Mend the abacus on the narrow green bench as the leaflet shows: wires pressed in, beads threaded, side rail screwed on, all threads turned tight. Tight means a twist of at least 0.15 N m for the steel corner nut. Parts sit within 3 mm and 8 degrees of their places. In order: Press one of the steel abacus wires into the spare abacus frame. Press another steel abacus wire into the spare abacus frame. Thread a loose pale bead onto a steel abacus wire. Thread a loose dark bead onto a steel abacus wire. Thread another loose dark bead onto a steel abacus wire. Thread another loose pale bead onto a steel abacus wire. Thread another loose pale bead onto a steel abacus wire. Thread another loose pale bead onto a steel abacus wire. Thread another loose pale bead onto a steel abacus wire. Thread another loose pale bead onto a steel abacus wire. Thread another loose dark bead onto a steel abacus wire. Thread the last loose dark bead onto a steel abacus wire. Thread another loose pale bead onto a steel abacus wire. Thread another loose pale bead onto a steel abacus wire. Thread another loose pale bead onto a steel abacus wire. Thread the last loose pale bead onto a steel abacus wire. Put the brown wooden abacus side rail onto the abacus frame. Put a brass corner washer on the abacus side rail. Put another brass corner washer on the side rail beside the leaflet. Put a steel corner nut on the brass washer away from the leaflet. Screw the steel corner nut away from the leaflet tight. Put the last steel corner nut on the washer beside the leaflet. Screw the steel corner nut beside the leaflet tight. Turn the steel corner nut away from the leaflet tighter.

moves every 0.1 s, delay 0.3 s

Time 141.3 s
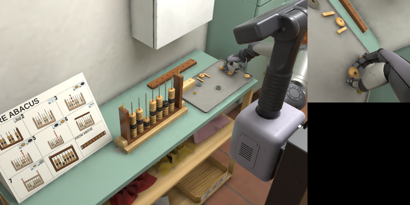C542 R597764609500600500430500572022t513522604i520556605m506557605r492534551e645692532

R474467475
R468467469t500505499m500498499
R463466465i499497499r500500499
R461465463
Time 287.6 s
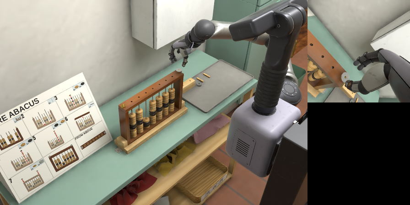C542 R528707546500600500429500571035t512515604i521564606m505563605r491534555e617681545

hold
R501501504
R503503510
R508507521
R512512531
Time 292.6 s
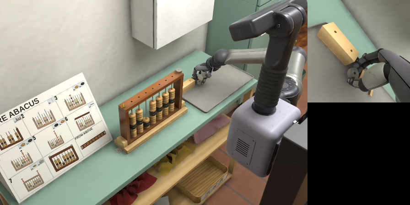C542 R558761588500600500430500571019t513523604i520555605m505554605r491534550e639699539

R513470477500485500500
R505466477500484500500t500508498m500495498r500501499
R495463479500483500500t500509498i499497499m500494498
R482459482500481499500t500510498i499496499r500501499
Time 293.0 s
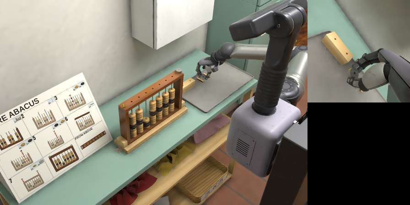C542 R562753583500600500422500563019t513523604i520555605m505554605r491535548e646696535

R473455484499479499500t500508498i500497499r500501499
R468452485499478499500t500506498i500498499m500495498
R467451485500477500500e474493515
R467451485500477500500e471494515
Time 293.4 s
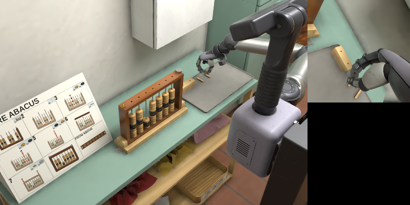C542 R558739576500600500410500543018t512524604i520554605m506554605r491536547e646694535

R466452485500477500500
R465453483500478500500
R464456479500478500500
R462462473500478500500
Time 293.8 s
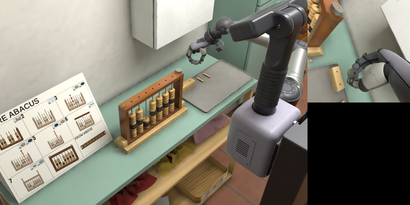C542 R544719571500600500401500513019t512523604i520554604m506554605r491536547e636691541

R461469467500477500500
R460478462500477500500
R460486458500478500500e460494504
R461494455500478500500e462497502
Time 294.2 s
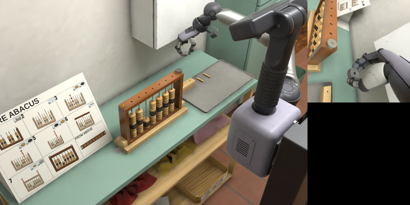C542 R532708563500600500401500488019t512523604i520554604m506554605r491536547e621686545

R462500453500478500500e460501501
R463502452500477501500
R463503451500477501500
R463503451500477500500
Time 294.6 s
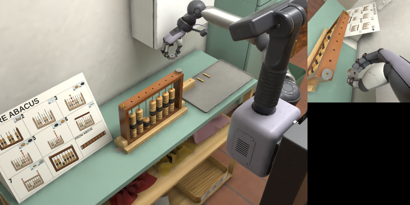C542 R518704548501600500408501461019t512523604i520554604m506554605r491536547e607684546

R463503452500478500500
R463503452500478500500e450499486
R463503452500478500500t500508498m499495498e449502482
R463502452500477500500t500509498m499494498e448502477
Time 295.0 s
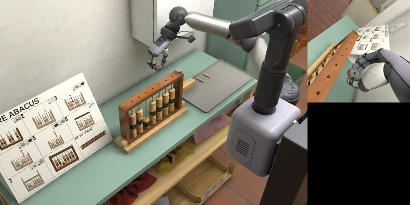C542 R505706531500600500423500437019t512523604i520554604m506554605r491536547e591683544

R463502451500477500500t500510498i500497500e447500472
R463502451500478501500e448499467
R464503452500478501500m500493497e449498461
R468503457500480500500e452498457
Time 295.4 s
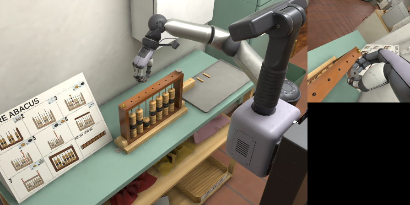C542 R491707515501600500443500418018t512523604i520554605m505554605r491536547e573684536

R473502464500483500500
R480501473500488500500
R487500482500492501500
R494499491
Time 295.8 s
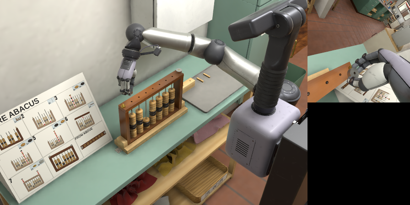C542 R479708499501600500466500406018t512523604i520554605m505554605r491536547e555683522

hold
R500499499
hold
hold
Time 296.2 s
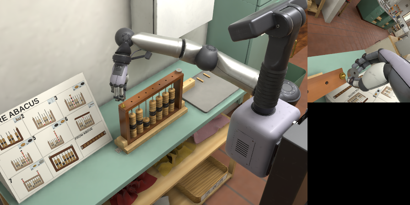C542 R476708495500600500473500404018t512523604i520554605m505554605r491536547e550682515

hold
hold
R502499499
hold
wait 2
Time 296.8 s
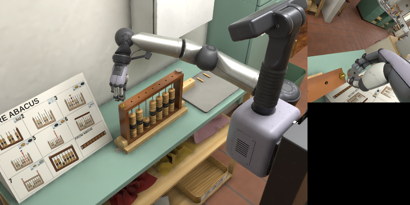C542 R476708495500600500473500404018t512523604i520554605m505554605r491536547e550682515

R501505499
R501509499
R501512500
R501511500
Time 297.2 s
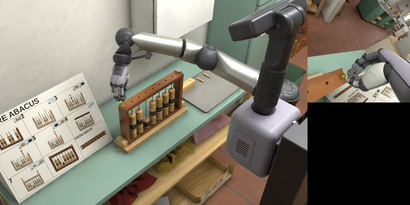C542 R476708495500600500473500404018t512523604i520554605m505554605r491536547e551682516

R501508499
R501506499
R501504499
R501504499
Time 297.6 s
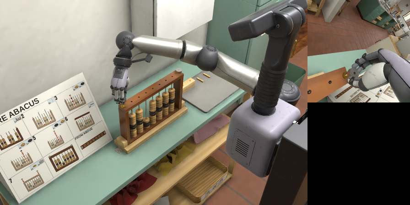C542 R476712495500600500473500404018t512523604i520554605m505554605r491536547e552685518

R500502499
R499501498
hold
R499501498
